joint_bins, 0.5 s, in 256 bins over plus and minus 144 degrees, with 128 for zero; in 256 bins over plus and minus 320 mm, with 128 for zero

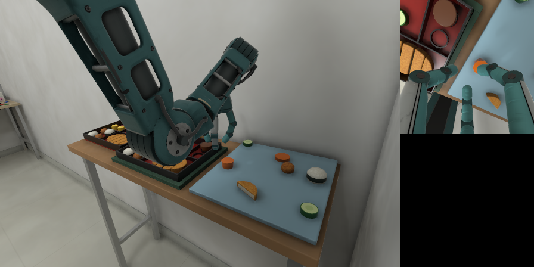R joints 4 11 109 48 -113 108, 426 61 93, 2 5 -100, 1 -100 -5, 39, tips 0 -28 153, 24 14 153, -24 14 153. Torso joints 778. Base. Camera -25 -260 345, 71 60 -38, 61 -78 -9

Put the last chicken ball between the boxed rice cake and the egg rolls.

142 135 116 125 130 122 68 128 128 128 128 128 128 128 128 128 128 128 128 128
